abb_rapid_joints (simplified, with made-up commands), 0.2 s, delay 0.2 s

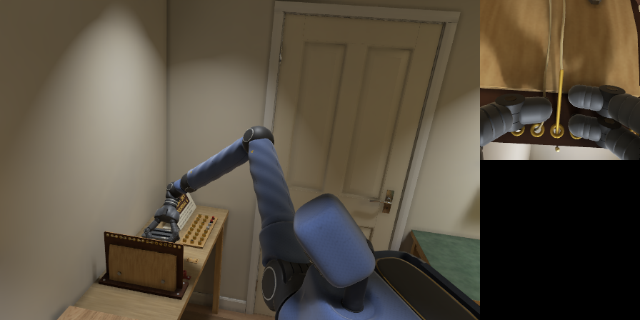R joints 13 121 -68 87 11 75 -33, 395 -857 203, 31 69 -66, -91 41 0, 14, tips 0 -19 159, 15 17 160, -15 19 160. Torso joints 646. Base. Camera 442 475 1073, -26 -91 -33, -97 25 7
MoveAbsJ [12.7,120.5,-68.3,87.1,10.9,74.6,-32.9], v10, fine, tool0;
g_MoveTo 14.5;
Set_thumb [0.0,-19.0,159.0];
Set_index [15.2,16.6,159.9];
Set_middle [-15.2,19.3,159.7];
Set_torso [645.7];
Set_base [0.0,0.0,0.0];

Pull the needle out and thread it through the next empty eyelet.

MoveAbsJ [8.7,120.5,-68.0,85.4,11.0,73.1,-35.0], v150, fine, tool0;
g_MoveTo 13.8;
Set_thumb [0.0,-19.5,158.9];
Set_index [15.2,17.3,159.9];
Set_middle [-15.2,17.2,160.2];
